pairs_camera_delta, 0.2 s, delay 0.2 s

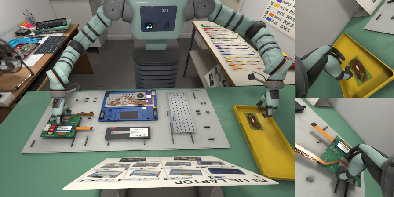R -383 101 659, 1 70 72, -13 71 -69, 18, tips 14 17 91, 14 59 92, 5 36 58. L 508 63 629, 1 70 71, 9 -71 70, 12, tips 14 -22 90, 15 -57 92, 6 -36 62. Base. Camera 581, -1 -68 -73

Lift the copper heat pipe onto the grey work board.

R: position x=-6 y=+16 z=+13 rotation rx=-0.2 ry=-0.2 rz=+0.3 grip=-15 thumb thumb_x=+0 thumb_y=+3 thumb_z=-1 index index_x=+1 index_y=-4 index_z=-1 middle middle_x=+0 middle_y=+0 middle_z=+1 | L: position x=+0 y=+0 z=+0 rotation rx=+0.0 ry=-0.1 rz=+0.1 grip=+1 thumb thumb_x=+0 thumb_y=+0 thumb_z=+0 index index_x=+0 index_y=+0 index_z=+0 middle middle_x=+0 middle_y=+0 middle_z=+0
